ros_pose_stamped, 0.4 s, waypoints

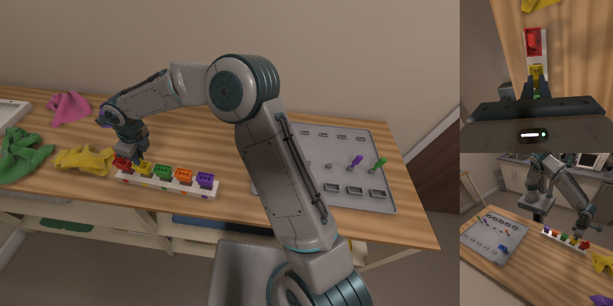R 369 524 992, -1 16 -99, 100 -7 -3, 11. Base. Camera -3 161 1573, 60 9 -79, 15 -99 0
pose: {position: {x: 0.3694, y: 0.5243, z: 0.9923}, orientation: {x: -0.729, y: -0.680, z: -0.049, w: 0.063}}
gripper: {position: 0.0108}
base: {forward: 0.0000, left: 0.0000, turn_left: 0.000}

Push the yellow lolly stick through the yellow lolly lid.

pose: {position: {x: 0.3695, y: 0.5244, z: 0.9901}, orientation: {x: -0.729, y: -0.680, z: -0.049, w: 0.063}}
gripper: {position: 0.0318}
base: {forward: 0.0002, left: 0.0000, turn_left: 0.000}
